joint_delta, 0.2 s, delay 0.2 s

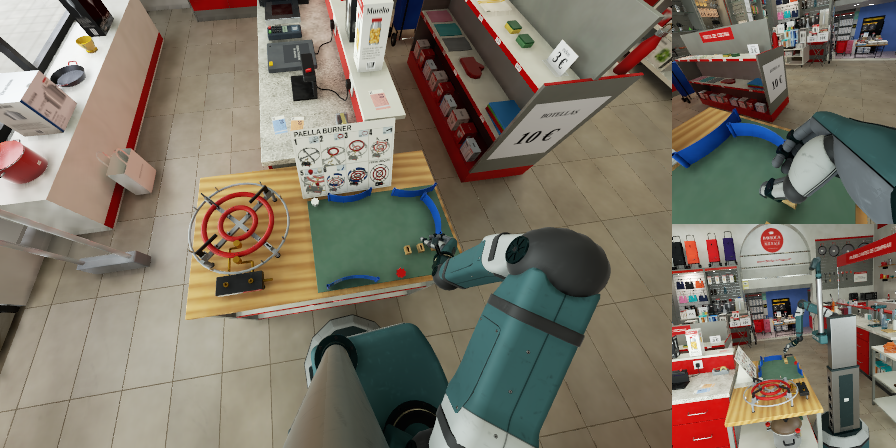R joints -52 58 118 -46 66, 370 450 118, -15 69 -71, 99 7 -14, 16, tips 15 11 124, 21 41 116, 5 43 114. Torso joints 843. Base. Head 77 66. Camera -46 231 921, 9 40 -91, 98 -22 0

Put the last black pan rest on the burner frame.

R500500501499500499t500500500i500500500m500501500 B551500503
